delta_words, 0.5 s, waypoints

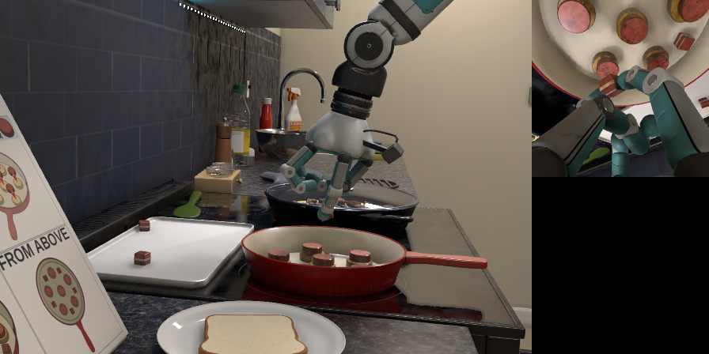R 92 186 961, -22 97 5, -95 -23 20, 39, tips 0 28 100, 12 -7 146, 16 22 108, -16 22 108, -19 -6 148. Base. Camera 282, 1 15 99, 100 -4 0

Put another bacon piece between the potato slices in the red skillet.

R right 64 down 21 near 55 tipnear 1 ccw 3 tipright 5i493501496r500500500l507500497
